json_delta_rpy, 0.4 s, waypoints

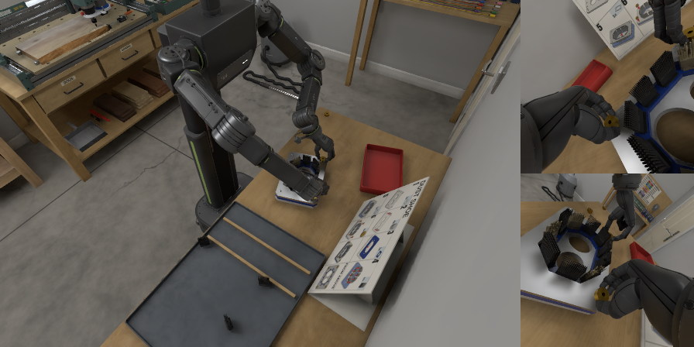R 546 -106 905, 0 0 -100, -2 100 0, 17, tips 12 24 104, 20 55 106, 4 52 105, -9 36 47, -18 35 43. L 482 74 905, 0 2 -100, -99 -17 -1, 18, tips 13 -23 105, 21 -53 106, 5 -55 106, -9 -36 47, -18 -35 43. Base. Camera 823 -736 1873, -41 48 -78, 80 59 -5

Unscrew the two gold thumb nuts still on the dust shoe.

{"right": {"position": {"x": -0.4, "y": -0.3, "z": 13.0}, "rotation": {"roll": -0.1, "pitch": 0.2, "yaw": -8.8}, "grip": 0.30, "thumb": {"thumb_x": -0.2, "thumb_y": -4.2, "thumb_z": 0.1}, "index": {"index_x": 0.1, "index_y": 2.7, "index_z": 0.2}, "middle": {"middle_x": 0.0, "middle_y": 2.7, "middle_z": 0.3}, "ring": {"ring_x": -0.1, "ring_y": 0.2, "ring_z": -0.1}, "little": {"little_x": 0.6, "little_y": -0.8, "little_z": 0.6}}, "left": {"position": {"x": -0.6, "y": 0.3, "z": 12.3}, "rotation": {"roll": 0.0, "pitch": 0.1, "yaw": -8.8}, "grip": 0.29, "thumb": {"thumb_x": 0.0, "thumb_y": 2.9, "thumb_z": -0.1}, "index": {"index_x": 0.1, "index_y": -3.4, "index_z": 0.1}, "middle": {"middle_x": 0.0, "middle_y": -3.5, "middle_z": 0.1}, "ring": {"ring_x": 0.9, "ring_y": 0.8, "ring_z": 0.0}, "little": {"little_x": 0.3, "little_y": 0.0, "little_z": 0.1}}, "base": {"forward": 0.0, "left": -0.1, "turn_left": 0.0}}
